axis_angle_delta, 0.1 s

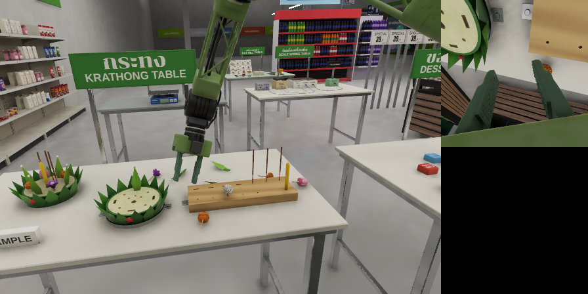R 870 126 103, -6 44 -90, -45 -82 -37, 49. Base. Camera 328 597 490, 60 -71 -36, -77 -63 -3

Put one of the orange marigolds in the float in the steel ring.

position: -1.8 -0.2 -0.4; rotation: -0.07 0.85 -0.52 9.6
base: 0.0 0.0 0.0
